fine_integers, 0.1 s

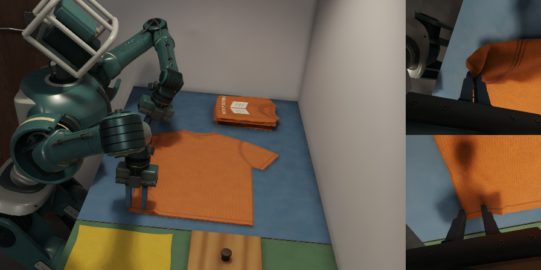R 259 -142 819, 0 -11 -99, 100 0 0, 30. L 229 168 868, -39 -11 -92, 89 23 -40, 4. Base. Camera 445 -1215 1708, -1 86 -51, 100 6 8
25931,-14223,81854,21691,21619,-1231,3040,22897,16783,86829,-17436,-22606,4794,425,0,0,0

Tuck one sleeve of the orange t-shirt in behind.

25930,-14223,81454,21686,21618,-1229,3040,22894,16780,86831,-17422,-22606,4801,0,-2,0,0
